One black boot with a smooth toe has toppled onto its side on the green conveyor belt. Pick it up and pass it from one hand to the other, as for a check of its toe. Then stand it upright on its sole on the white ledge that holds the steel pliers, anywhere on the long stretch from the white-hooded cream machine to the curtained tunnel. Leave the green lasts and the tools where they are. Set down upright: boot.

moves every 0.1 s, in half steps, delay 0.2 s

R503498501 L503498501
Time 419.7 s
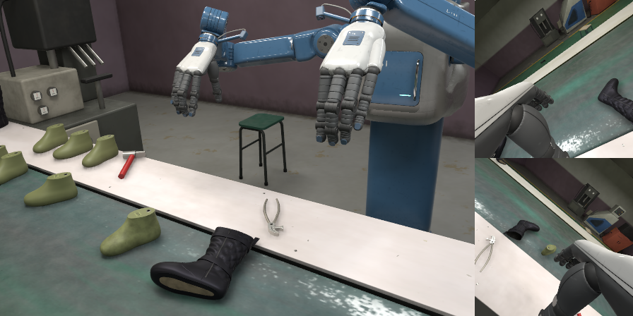C523 R467591597500600499448499414137t521485675i530648677m506649678r482650673l460647646e482576725 L549570466501600500551500586136t521515675i530352677m506351678r482350673l460353646e666559493

hold
Re498508492 L504498501
Re497522484
Re496524482
Re496522482
Re496524482
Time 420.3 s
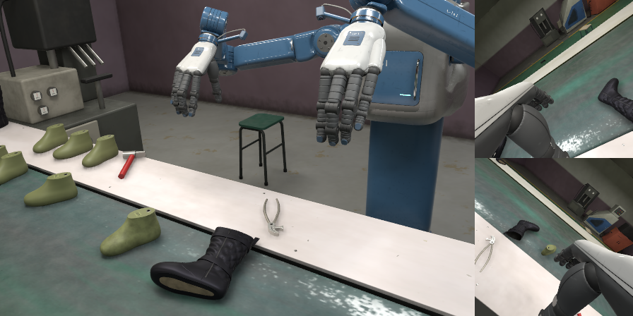C523 R467591597500600499448499415137t521485675i530648677m506649678r482650673l460647646e482580724 L549570466501600500551500586136t521515675i530352677m506351678r482350673l460353646e666559493

Re497528478
Re497528478
R504498501t500501500i500499500m500499500r500499500l500499501e498528473
R506506492500498500500t500504501i500496501m500495500r500495500l500497502e496514482
R503514478500496500500t500508501i500493501m500492500r500492500l500494503e494502487
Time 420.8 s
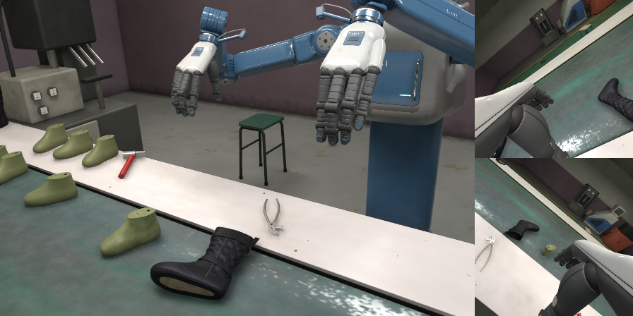C523 R467591597500600499448499415137t521485675i530648677m506649678r482650673l460647646e481588719 L549570466501600500551500586136t521515675i530352677m506351678r482350673l460353646e666559493

R503532457501492502500t500508501i500493501m500490500r500490500l500493504e489496480
R502546434499488503500t500507500i500495500m500495500r500495500l500497501e488508462
R501552418496486501500t500504500i500496500m500496500r500496500l500499500e488528443
R502552409496486499500t500503501i500499500m500499500e491552419
R503550405496486499500t500509501i500496500m500496500
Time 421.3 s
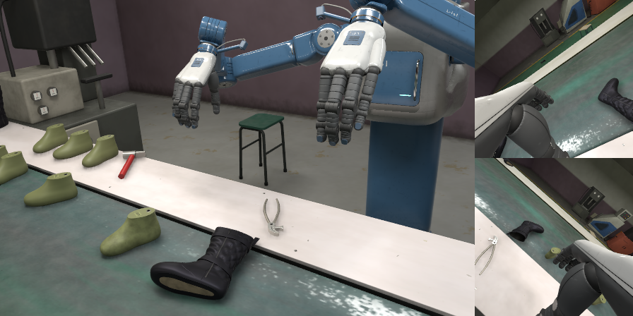C523 R467600586500600500454499411123t522495677i530639678m506639678r482639673l460639650e480590713 L549570466501600500551500586136t521515675i530352677m506351678r482350673l460353646e666559493

R503546400494486502500t500501500i500499500m500499500
R503540398495484504500t500498499
R505536398495484504500
R504532396494486502500
R504530396494486502500 L503496501
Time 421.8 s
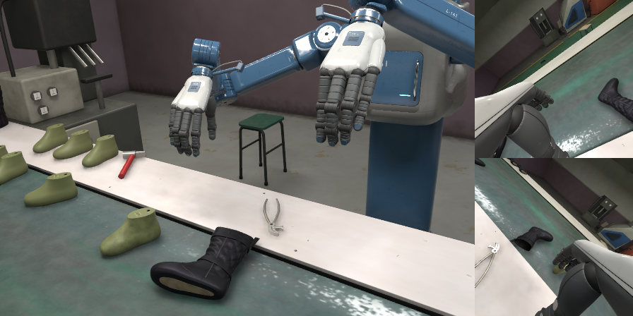C523 R467612560500600499467499406117t521498677i530636678m506636678r482637673l460638650e478603690 L549570466501600500551500586136t521515675i530352677m506351678r482350673l460353646e666559493

R501528394494486502500
R503526394494486502500
R503522394494486502500
R503520394494486502500
R503518392494486502500
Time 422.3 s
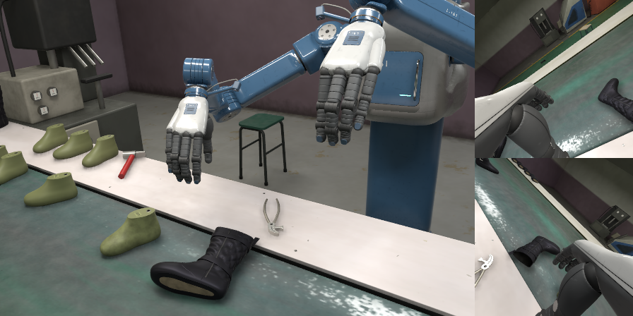C523 R467620532501600497480497402119t521497676i530636678m506637678r482637673l460638650e480611664 L549570466501600500551500586136t521515675i530352677m506351678r482350673l460353646e666559493

R503518392494486502500
R503518392495486504500
R501516392493486504500
R503516392492486502500
R502518394494486502500
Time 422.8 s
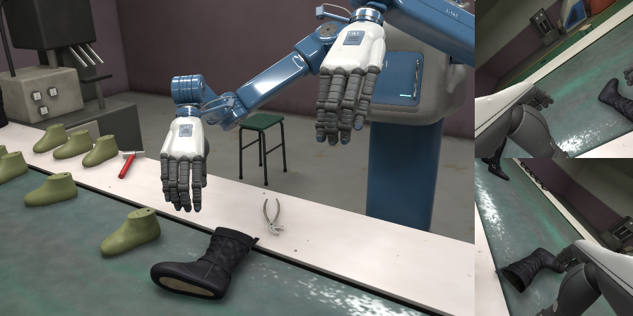C523 R467626504501600496494496400119t521497676i530636678m506637678r482637673l460638650e486610638 L549570466501600500551500586136t521515675i530352677m506351678r482350673l460353646e666559493

R502522394495486504500
R502524396495486504500
R504526408493488504500
R503526425493490504500
R502524449495494504500
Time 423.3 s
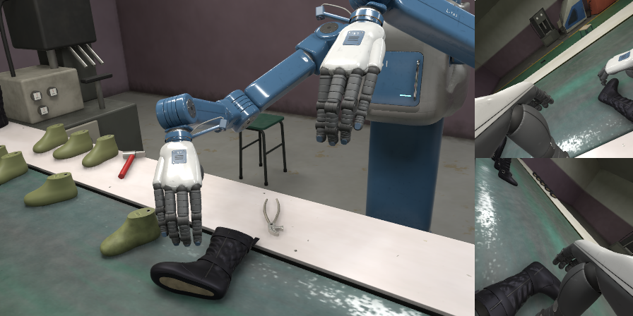C523 R467632476502600494508494400119t521497676i530636678m506637678r482637673l460638650e495603611 L549570466501600500551500586136t521515675i530352677m506351678r482350673l460353646e666559493

R503516470496496501500
R502508487
hold
hold
hold
